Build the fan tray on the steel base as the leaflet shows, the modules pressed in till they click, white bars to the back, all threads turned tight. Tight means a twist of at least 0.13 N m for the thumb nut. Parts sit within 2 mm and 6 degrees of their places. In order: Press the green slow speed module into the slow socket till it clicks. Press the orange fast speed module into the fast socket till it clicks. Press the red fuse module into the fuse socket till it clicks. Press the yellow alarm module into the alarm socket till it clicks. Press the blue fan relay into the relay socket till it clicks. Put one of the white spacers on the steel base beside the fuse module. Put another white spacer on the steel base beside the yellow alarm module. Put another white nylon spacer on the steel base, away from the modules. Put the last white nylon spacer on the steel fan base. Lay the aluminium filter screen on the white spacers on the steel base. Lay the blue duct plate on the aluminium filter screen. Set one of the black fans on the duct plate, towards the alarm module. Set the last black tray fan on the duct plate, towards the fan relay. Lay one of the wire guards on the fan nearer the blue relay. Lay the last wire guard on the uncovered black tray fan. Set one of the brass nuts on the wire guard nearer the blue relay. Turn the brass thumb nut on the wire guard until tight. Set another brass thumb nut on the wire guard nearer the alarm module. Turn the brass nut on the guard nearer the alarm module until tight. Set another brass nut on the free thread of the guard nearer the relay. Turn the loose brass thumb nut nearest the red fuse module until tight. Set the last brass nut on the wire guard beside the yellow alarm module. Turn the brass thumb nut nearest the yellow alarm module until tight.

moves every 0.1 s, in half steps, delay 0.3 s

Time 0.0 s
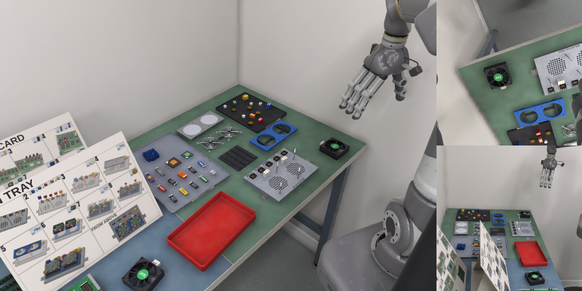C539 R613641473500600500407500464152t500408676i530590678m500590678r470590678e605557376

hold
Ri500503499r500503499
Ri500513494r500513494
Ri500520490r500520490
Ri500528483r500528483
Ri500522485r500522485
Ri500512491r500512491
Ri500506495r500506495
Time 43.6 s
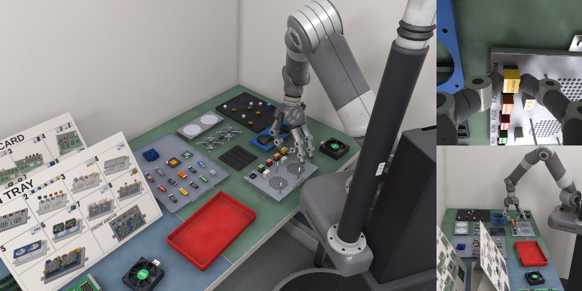C539 R557711506492597479572491431015t500482675i530594676m500520678r470595677e553576449

R499422511503500499500
R498412528504498497500t500498501i500510495m500501501r500510495
R494426561505494494500t500497501i500517491r500516490
R489450594509490491500i500516491m500500501r500519487
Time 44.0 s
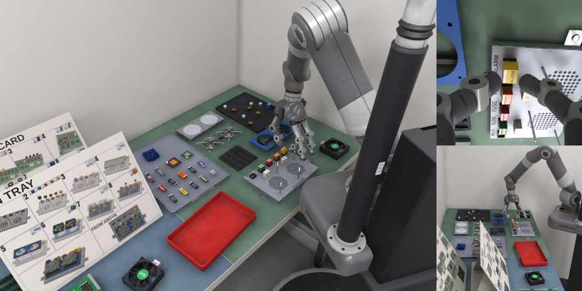C539 R557705506492597479572492432020t500479675i530596675m500522677r470597675e556573446

R489478614511488490500i500516489r500514490
R490498617512488488500t500498500i500512491r500511491
R490512617514488489500r500507494
R489522618515488492500i500504496r500505496
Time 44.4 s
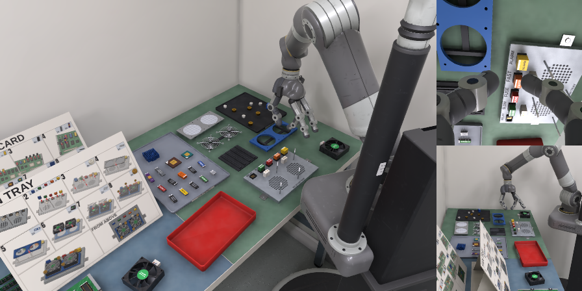C539 R556689519496599484575492434024t500476676i530612667m500523678r470612667e559571445

R490530617517488492500i500502498
R490536615517488492500
R489538614517488492500
R489542612517488492500
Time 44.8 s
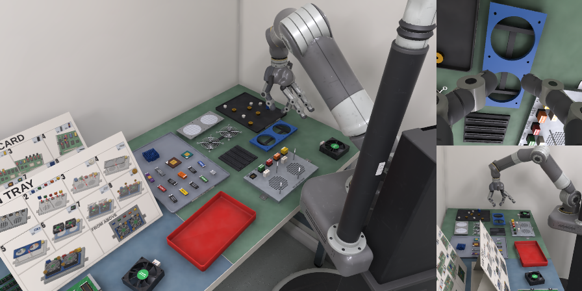C539 R554690542505600492579491440025t500475676i530623658m500523678r470623658e549583459

R492542602516488494500
R492542587513490495500
R494536565511492496500
R497528545510494498500
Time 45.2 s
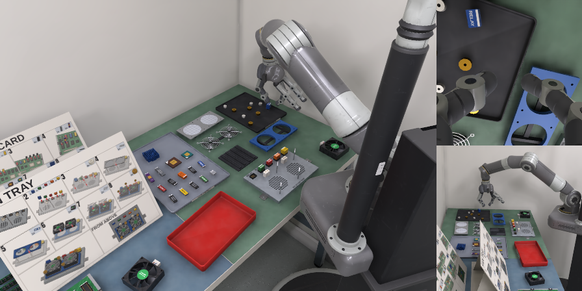C539 R552697567512599503584491447026t500474676i530625657m500523678r470625657e545598474

R498516523
hold
hold
hold
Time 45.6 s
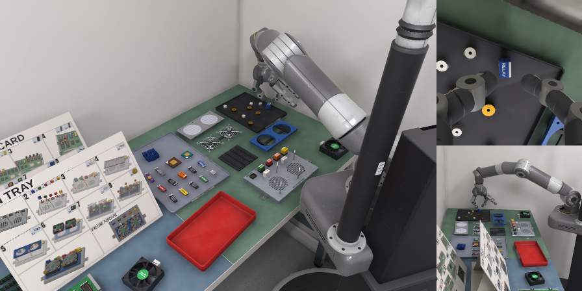C539 R550705586516598512587492452026t500474676i530625657m500523678r470625657e544609483

R503512499
R503524499
R500528500
R500522500t500504500m500496500
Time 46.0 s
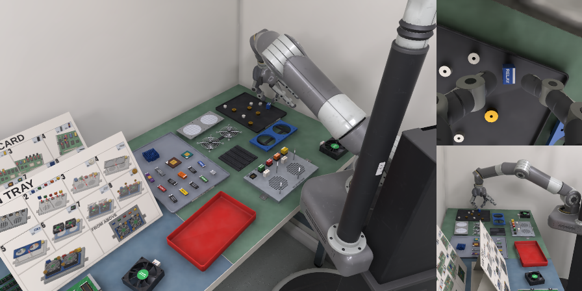C539 R550706586515598513588493452026t500474676i530625657m500523678r470625657e544610483

R501516498500502500500m500495500
R503510499t500504500m500495500
Rt500504500m500495500
R500500500t500504500m500495500
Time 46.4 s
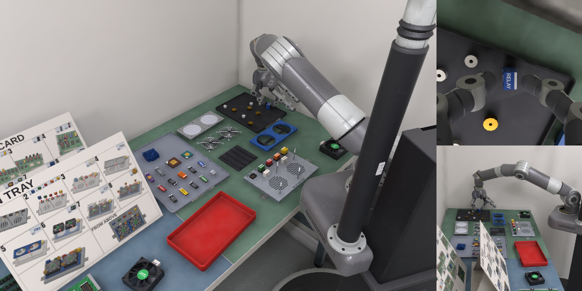C539 R550711586515598513588493452025t500475676i530625657m500523678r470625657e543612484

Rt500504500m500495500
Rt500501500m500498499
Rt500509496i500496503m500484493r500497503
R500498500t500518492i500493506m500471485r500493506
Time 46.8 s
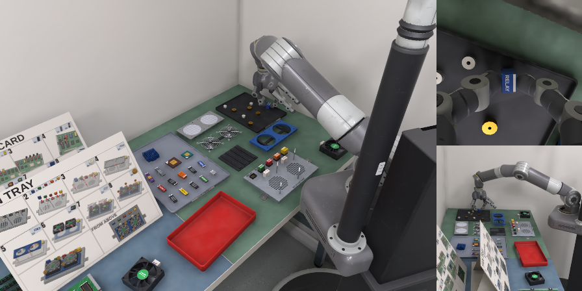C539 R551713586515598513587493452014t500479676i530625657m500517678r470625657e543612484

R500492500t500525487i500493506m500462478r500493506
R501482498500498500500t500524488i500492506m500464479r500492506
R500474491500492500500i500492506m500463479r500492506
R496470480500486500500i500492505r500492506
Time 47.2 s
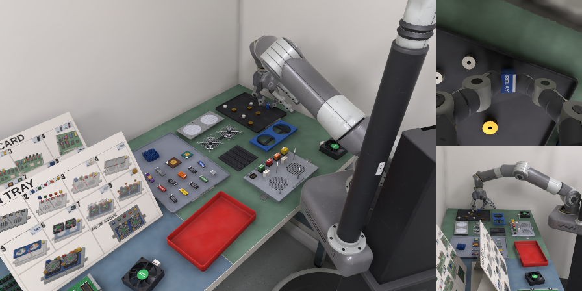C539 R550713586515598513587493452010t500481675i530621659m500515677r470622659e543612484

R490470464500476500500i500492505r500492505
R489472448500464500500i500492505r500492505
R488474437500456500500i500492505r500493504
R486478427498450499500i500492505r500493504
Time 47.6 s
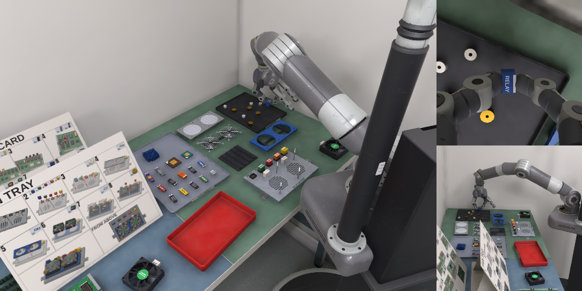C539 R550708584515598514590493457009t500482675i530612667m500514677r470612667e544608481

R485480420499446497500i500491504r500494503
R484482417499442497500i500493504r500495502
R484484417498442499500i500495502r500496502
R484486417498442499500r500496502
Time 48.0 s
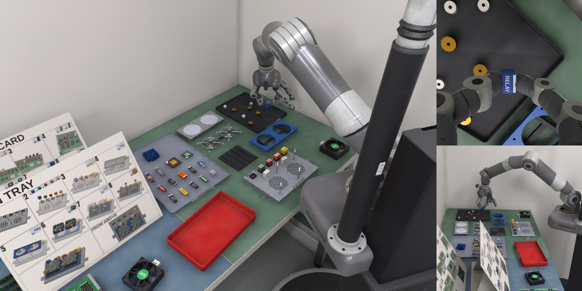C539 R547702571509598518599493489009t500482675i530602672m500514677r470603672e546592469

R484486417498440499500
R484488417498440499500
R485490418498442499500
R484490417497442501500
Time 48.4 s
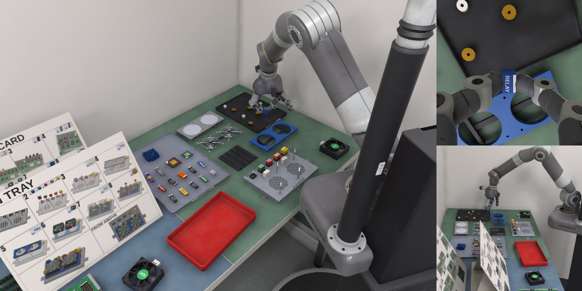C539 R543699554502598521596492528009t500482675i530595676m500514677r470598675e556577456

R484492417497442501500
R484494417498442499500
R483494419500440500500
R483494419498440499500
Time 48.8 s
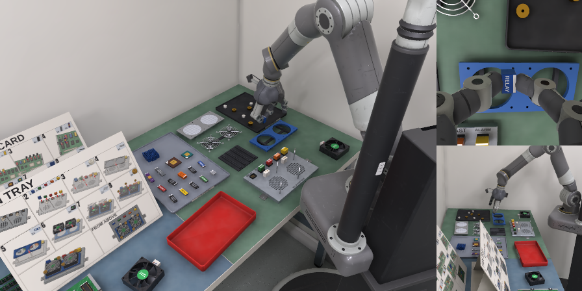C539 R539696536493598520572491569009t500482675i530595676m500514677r470596676e569567447

R483496419498442499500
R483500419497442501500
R483502419497440501500
R483504419498440499500
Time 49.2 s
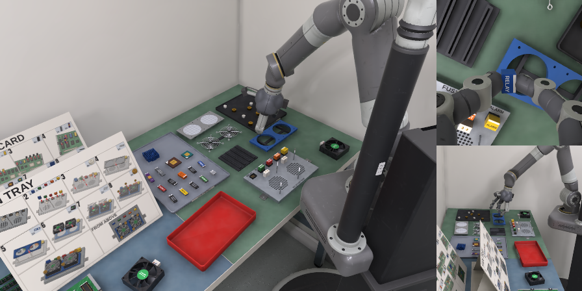C539 R535695517485598515533491594009t500482675i530595676m500514677r470596676e580561440

R483506419500442500500
R483510419500442500500
R484516422498444499500
R482524430497448501500
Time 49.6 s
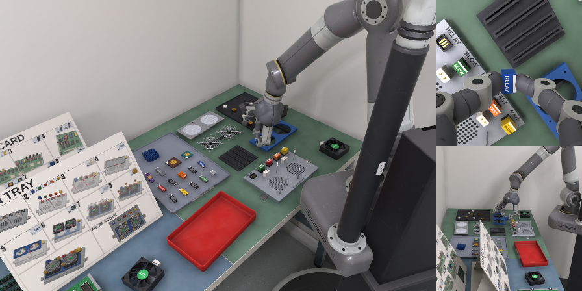C539 R531695496480598505482491598009t500482675i530595676m500514677r470596676e586559435

R487532448497462501500
R494532471498478499500
R499520488
R499506497499498502500
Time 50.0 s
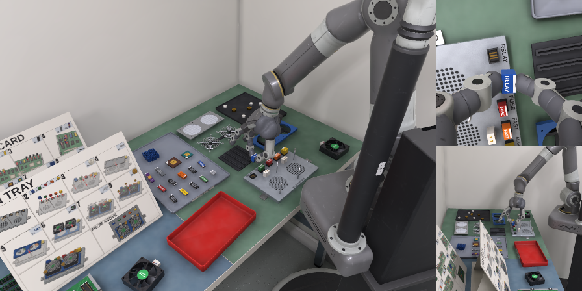C539 R527698480480598498446491584009t500482675i530595676m500514677r470596676e587559432

hold
R500498500
R500502500
R502516501
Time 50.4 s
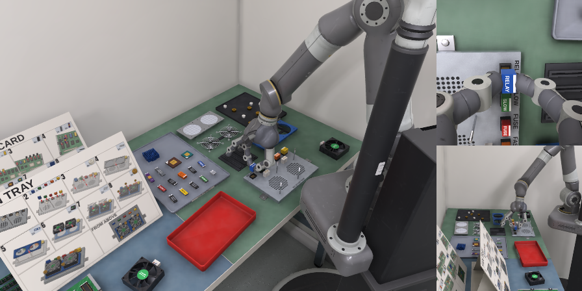C539 R526703474480598494434491575009t500482675i530595676m500514677r470596676e584559434

R501528503501500498500
R499526502
R500516500
R503508499500500500500
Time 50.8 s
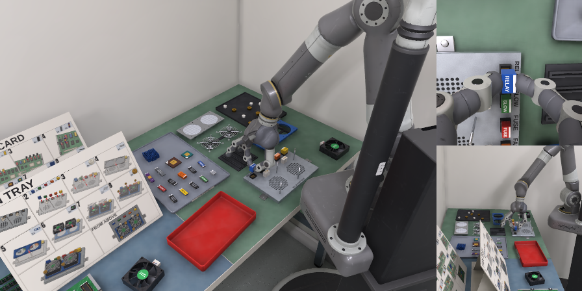C539 R526705474480598494434491575009t500482675i530595676m500514677r470596676e583560435

R500506500
R500508500
R500508500
R500510500e487504500
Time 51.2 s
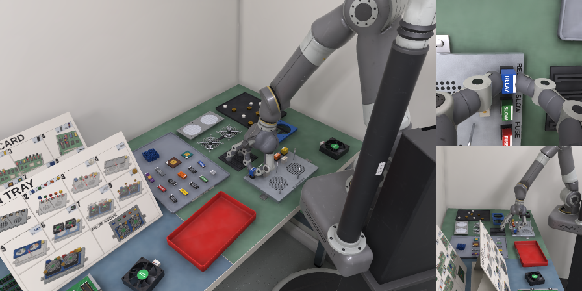C539 R526709475481598494434491575009t500482675i530595676m500514677r470596676e580561438

R500516500
R500522500
R500526500
R500526500
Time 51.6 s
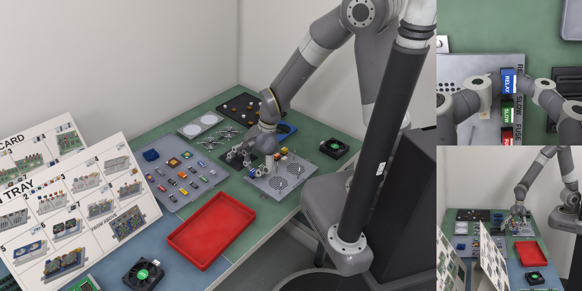C539 R526710475480598494434491575009t500482674i530595676m500515677r470596676e579561438

hold
hold
R500510500t500512496m500480492
R500498500t500500501m500499500
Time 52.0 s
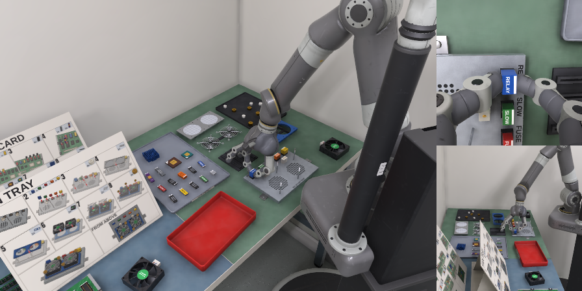C539 R526711474480598494434491575008t500483673i530595676m500514676r470596676e578562439

R500498500t500499500m500501500
Rt500498499m500502500
Rt500497499m500502499
R500496500
